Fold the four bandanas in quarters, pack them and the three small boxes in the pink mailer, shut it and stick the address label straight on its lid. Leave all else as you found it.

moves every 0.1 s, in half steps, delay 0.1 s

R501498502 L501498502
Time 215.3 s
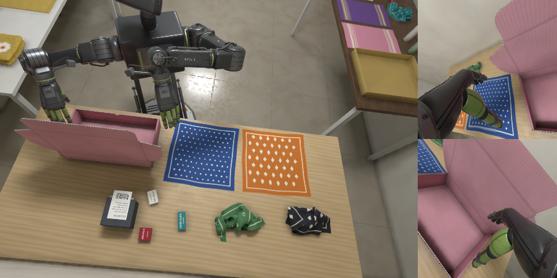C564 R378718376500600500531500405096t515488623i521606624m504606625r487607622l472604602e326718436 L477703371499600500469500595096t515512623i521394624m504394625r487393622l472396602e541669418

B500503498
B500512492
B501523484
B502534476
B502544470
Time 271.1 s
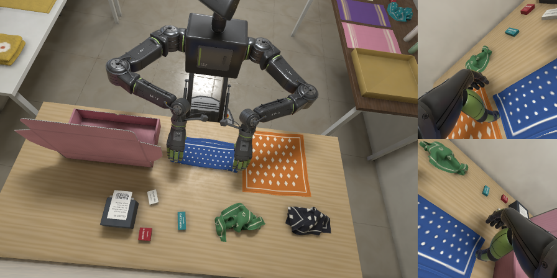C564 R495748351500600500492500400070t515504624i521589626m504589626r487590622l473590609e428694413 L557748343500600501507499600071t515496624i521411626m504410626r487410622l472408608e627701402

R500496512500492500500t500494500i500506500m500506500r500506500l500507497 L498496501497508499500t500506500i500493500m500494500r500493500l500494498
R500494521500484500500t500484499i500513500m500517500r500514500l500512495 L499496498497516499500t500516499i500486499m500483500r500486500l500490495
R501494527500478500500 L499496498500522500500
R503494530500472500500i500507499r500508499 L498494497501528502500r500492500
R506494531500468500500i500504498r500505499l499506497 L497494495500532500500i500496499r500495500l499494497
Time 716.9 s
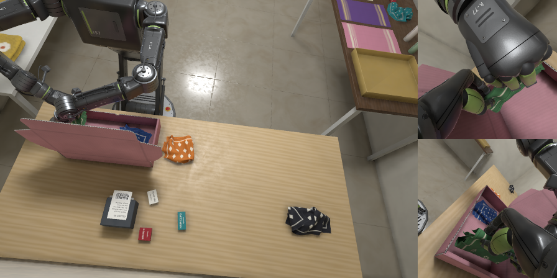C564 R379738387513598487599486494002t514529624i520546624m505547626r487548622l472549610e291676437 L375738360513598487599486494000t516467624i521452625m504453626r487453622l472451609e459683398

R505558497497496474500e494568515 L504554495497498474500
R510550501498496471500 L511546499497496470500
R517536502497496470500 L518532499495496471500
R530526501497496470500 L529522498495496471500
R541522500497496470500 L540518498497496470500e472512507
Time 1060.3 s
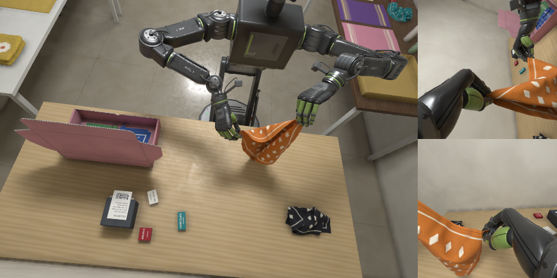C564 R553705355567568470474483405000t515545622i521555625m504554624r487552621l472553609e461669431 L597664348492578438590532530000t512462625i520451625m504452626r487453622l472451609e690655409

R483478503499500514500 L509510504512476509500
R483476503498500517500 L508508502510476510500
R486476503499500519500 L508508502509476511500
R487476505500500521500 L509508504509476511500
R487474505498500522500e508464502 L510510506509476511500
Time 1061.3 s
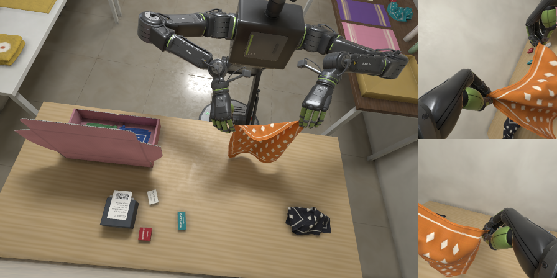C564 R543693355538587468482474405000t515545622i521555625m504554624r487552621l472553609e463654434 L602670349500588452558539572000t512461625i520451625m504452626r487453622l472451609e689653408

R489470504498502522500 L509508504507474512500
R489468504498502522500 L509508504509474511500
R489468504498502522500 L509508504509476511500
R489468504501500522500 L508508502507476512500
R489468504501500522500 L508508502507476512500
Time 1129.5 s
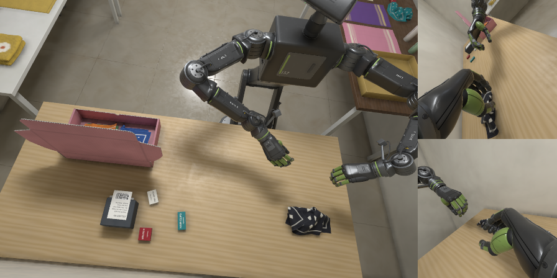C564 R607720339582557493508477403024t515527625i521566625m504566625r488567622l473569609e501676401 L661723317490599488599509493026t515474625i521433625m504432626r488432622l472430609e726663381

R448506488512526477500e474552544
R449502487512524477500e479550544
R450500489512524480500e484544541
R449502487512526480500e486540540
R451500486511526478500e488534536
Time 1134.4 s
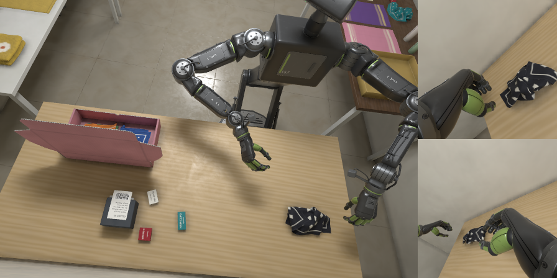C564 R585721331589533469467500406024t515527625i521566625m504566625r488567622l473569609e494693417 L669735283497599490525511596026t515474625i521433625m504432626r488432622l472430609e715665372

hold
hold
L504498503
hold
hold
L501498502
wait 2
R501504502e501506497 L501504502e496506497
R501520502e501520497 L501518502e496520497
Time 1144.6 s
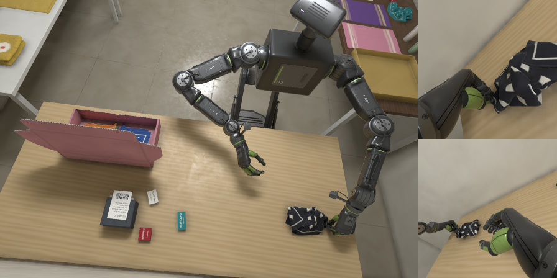C564 R585739331589533469467500406024t515527625i521566625m504566625r488567622l473569609e494710417 L667765273500600498525502597000t515460625i521449626m504450626r487453622l473451610e700696365

L500476509497500502500
L498474508
L499480507498500501500
L500486504
L499492503
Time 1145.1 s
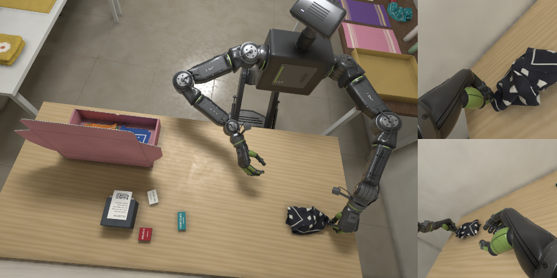C564 R585739331589533469467500406024t515527625i521566625m504566625r488567622l473569609e494710417 L667760274499600496525504597000t515459625i521448626m504450626r487453622l473451610e704692366

L499496503
hold
hold
L496486505498500501500
L492474507496500500500
L487460510496500500500
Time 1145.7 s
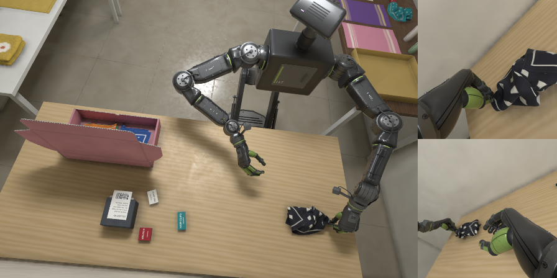C564 R586739331589533469467500406024t515527625i521566625m504566625r488567622l473569609e494710417 L666758274498600495525505597000t515459625i521448626m504450626r487453622l473451610e705690367

L483452511497500502500e505466504
L482450512497500502500
L483450514496500500500
L483452514496500500500
L481450515497500502500
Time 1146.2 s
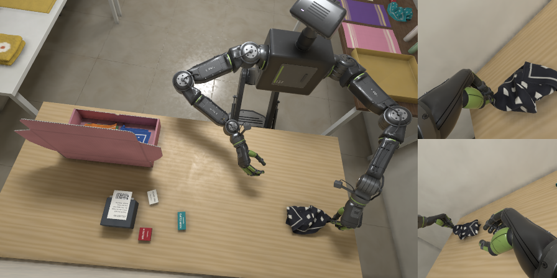C564 R585739331589533469467500406024t515527625i521566625m504566625r488567622l473569609e494710417 L661746277498600491525509596000t515459625i521448626m504450626r487453622l473451610e707681368

L482450517497500502500
L482450517496500500500
L482452517496500500500e503472510
L482452517497500502500e500470509
L483454519497500502500e500470509
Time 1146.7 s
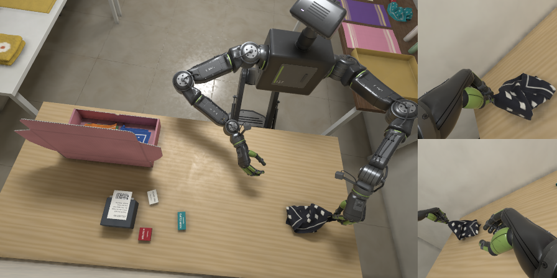C564 R586739331589533469467500406024t515527625i521566625m504566625r488567622l473569609e494710417 L656733280497599487525514596000t515459625i521448626m504450626r487453622l473451610e709674371

L482454521e500472509
L483454523498498501500e502478508
L483454523497498502500e503478510
L483454523496500500500
L484454525496500500500
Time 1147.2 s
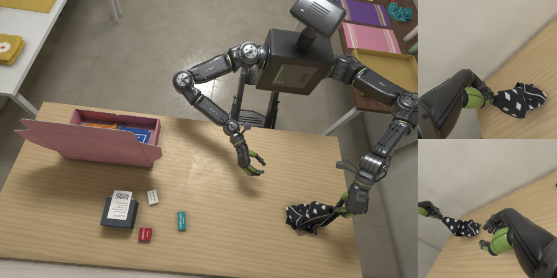C564 R585739331589533469467500406024t515527625i521566625m504566625r488567622l473569609e494710417 L651722285496599484524517596000t515459625i521448626m504450626r487453622l473451610e709668373

L483454528
L483456528498498501500
L483456528497498502500
L483456528
L483456528497498499500e495472512
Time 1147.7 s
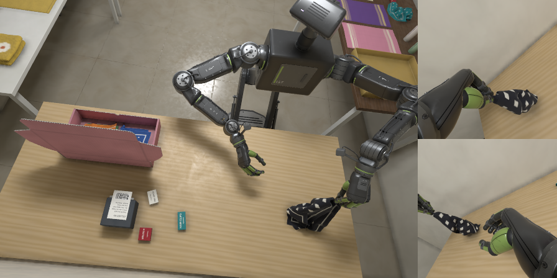C564 R585739331589533469467500406024t515527625i521566625m504566625r488567622l473569609e494710417 L646708293495598480522520595000t515459625i521448626m504450626r487453622l473451610e711660377

L482456529496498500500e495472512
L482456529e497478511
L483456528498500501500e495478512
L482456529497500502500
L483456528496498500500
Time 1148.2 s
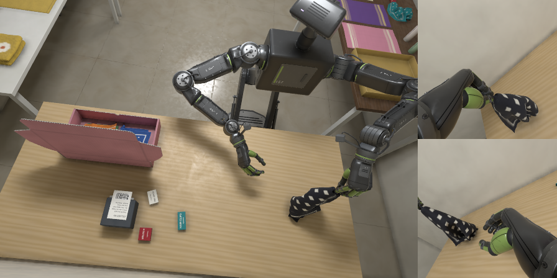C564 R585739331589533469467500406024t515527625i521566625m504566625r488567622l473569609e494710417 L640697300495597477522523595000t515459625i521448626m504450626r487453622l473451610e710653381

L482456529496498500500
L482458529496498500500
L482458529497498502500
L482456529497498502500
L483458530497498499500
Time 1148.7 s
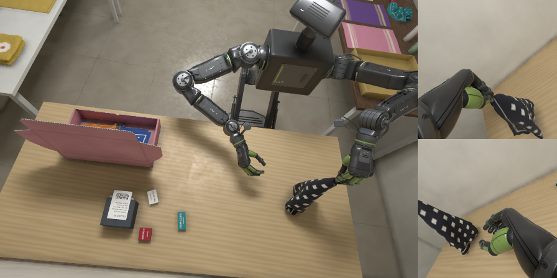C564 R585739331589533469467500406024t515527625i521566625m504566625r488567622l473569609e494710417 L635685307494596473519527594000t515459625i521448626m504450626r487453622l473451610e708648384

L483458530497498499500e487472514
L483458530497498502500e486472517
L482458529497498502500
L483458530496498500500
L483458530496498500500
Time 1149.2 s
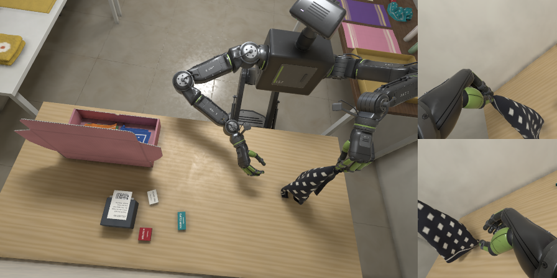C564 R585739331589533469467500406024t515527625i521566625m504566625r488567622l473569609e494710417 L630675314494595471518530594000t515459625i521448626m504450626r487453622l473451610e705642387

L481460531497498502500
L483460530497498502500
L486468524
L491476517497500499500
L499488510
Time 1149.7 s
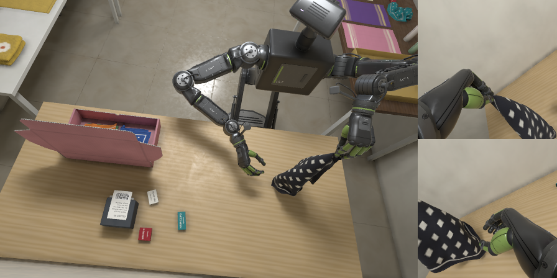C564 R585739331589533469467500406024t515527625i521566625m504566625r488567622l473569609e494710417 L624664321494594467516533593000t515460625i521448626m504450626r487453622l473451610e701637391

hold
hold
hold
hold
hold
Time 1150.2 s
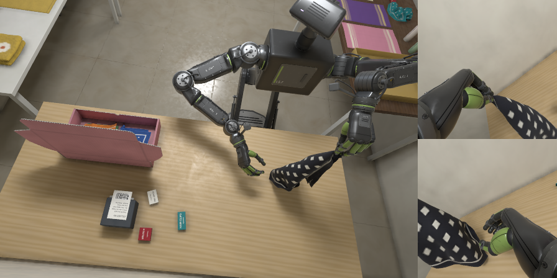C564 R585739331589533469467500406024t515527625i521566625m504566625r488567622l473569609e494710417 L624664322495594467516534593000t515460625i521448626m504450626r487453622l473451610e701637391

hold
hold
R501496502
R501488502e500490500 L504488503e499486503
R502472503e500474500 L504472503e499470503
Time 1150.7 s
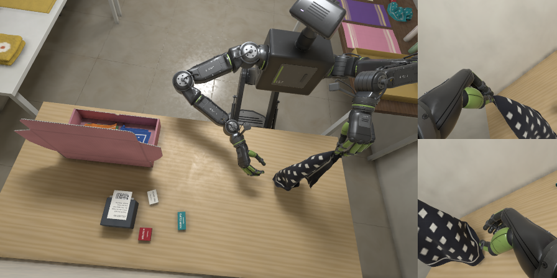C564 R585738331589533469467500406024t515527625i521566625m504566625r488567622l473569609e494710417 L624664322495594467516534593000t515460625i521448626m504450626r487453622l473451610e701636391

R504456503e500460500 L504456503e498460501
R503448501e499454498 L504448503e497458499
R503448501e499454498 L501450502e497458499
R501454502e500456500 L501456502e497458499
R502458503e500460500 L504458503e500460500
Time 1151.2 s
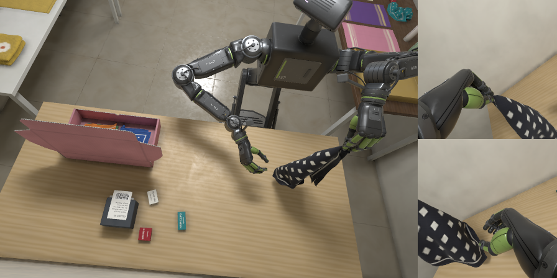C564 R585726331589533469467500406024t515527625i521566625m504566625r488567622l473569609e493698417 L624652322495594467516534593000t515460625i521448626m504450626r487453622l473451610e701624392

R501466502e502466499 L504466503e502462499
R501482502e502478499 L502482503e501472497
R504494503e502494499
hold
L504496503
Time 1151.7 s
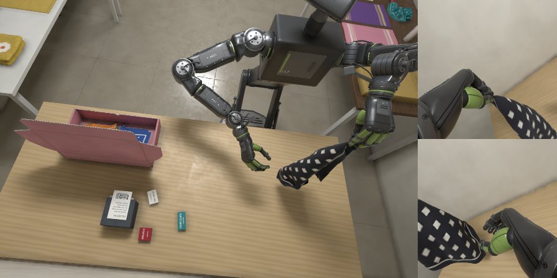C564 R585721331589533469467500406024t515527625i521566625m504566625r488567622l473569609e494693417 L624647322495594467516534593000t515460625i521448626m504450626r487453622l473451610e701618391

hold
hold
hold
hold
hold
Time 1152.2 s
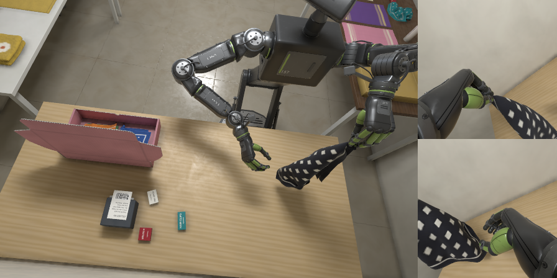C564 R585721331589533469467500406024t515527625i521566625m504566625r488567622l473569609e494693417 L624646322495594467516534593000t515460625i521448626m504450626r487453622l473451610e701618392

R501498502
hold
hold
hold
L502498503498506501500
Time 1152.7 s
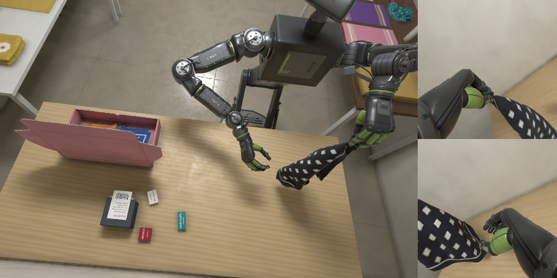C564 R585721331589533469467500406024t515527625i521566625m504566625r488567622l473569609e494693417 L624646322495594467516534593000t515460625i521448626m504450626r487453622l473451610e701618392

L503498505498512501500
L504498507499518503500
L502498508499524503500
L502498508499526503500
L502498508498526501500
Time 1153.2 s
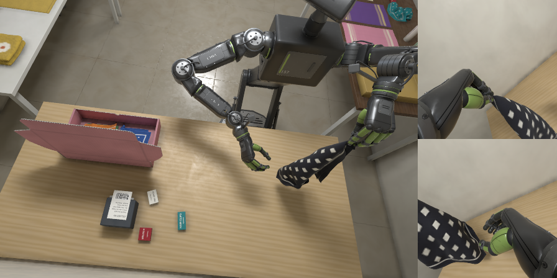C564 R585721331589533469467500406024t515527625i521566625m504566625r488567622l473569609e494693417 L624646323488594467530535589000t515460625i521448626m504450626r487453622l473451610e708623391

L500498509498526501500
L500500509499526503500
L502498508499526503500
L502498508498528501500
L500498509498526501500e519520497
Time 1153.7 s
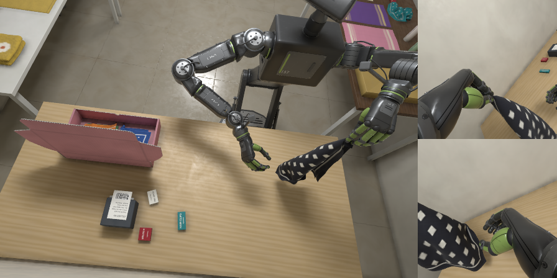C564 R585721331589533469467500406024t515527625i521566625m504566625r488567622l473569609e494693417 L624646325479593470551537578000t515459625i521449626m504450626r487453622l473451610e714630389

L501500511499526503500
L501498511499526503500
L502498508499526503500
L502498508498526501500
L500498509498526501500
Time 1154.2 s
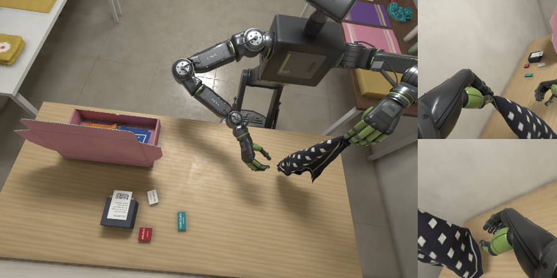C564 R585721331589533469467500406024t515527625i521566625m504566625r488567622l473569609e494693417 L623647327471592475568539563000t514459625i521449626m504450626r487453622l473451610e718636386

L499498510499526503500
L499500510499528503500
L500498509497528504500
L500498509499526503500
L500498509499526503500e495518487
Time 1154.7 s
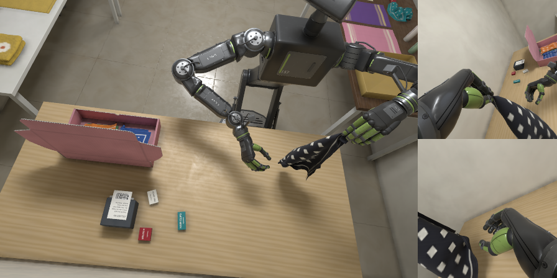C564 R585721331589533469467500406024t515527625i521566625m504566625r488567622l473569609e494693417 L623646329463591481580541543000t514459625i521449626m504450626r487453622l473451610e719644382

L499500510499526503500
L500498509501526502500
L500498509501526502500
L499498510499526503500
L499498510499526503500
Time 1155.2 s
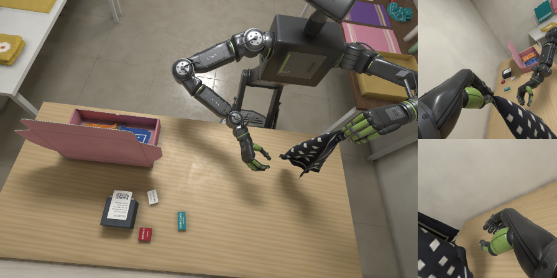C564 R585721331589533469467500406024t515527625i521566625m504566625r488567622l473569609e494693417 L622647331458590491588543522000t514459625i521449626m504450626r487453622l473451610e716649378

L499498510501526502500
L499498510502526503500
L499498510502526503500
L500500512501526502500
L500498512499526503500e476504486
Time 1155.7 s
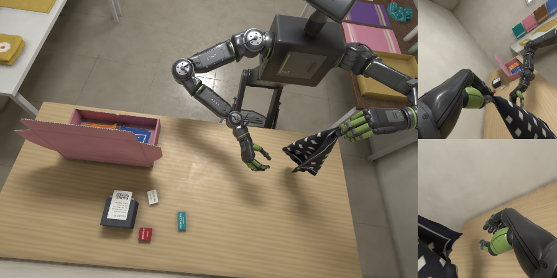C564 R585721331589533469467500406024t515527625i521566625m504566625r488567622l473569609e494693417 L621647333455589502589545499000t514459625i521449626m504450626r487453622l473451610e710653372

L499498510499526503500
L499498510501526502500
L500498512501526502500
L499498510501526502500e462516480
L499498510499526503500e459516479
